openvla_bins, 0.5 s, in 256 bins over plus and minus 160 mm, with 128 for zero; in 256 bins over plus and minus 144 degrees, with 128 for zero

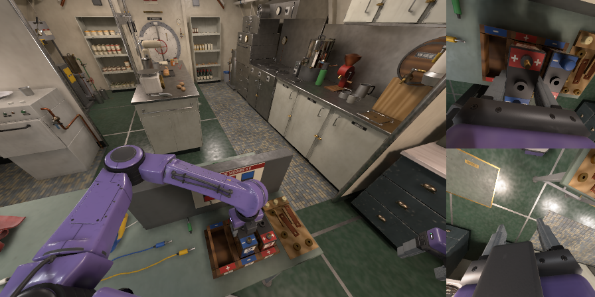R 552 318 415, -1 76 65, -77 -42 48, 66. L 69 280 522, 0 75 66, 96 -20 22, 56. Base. Head 12 41. Camera 693, 0 -76 -66

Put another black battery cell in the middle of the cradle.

128 128 128 128 128 128 179 128 138 137 128 128 128 108 128 128 128 128 128
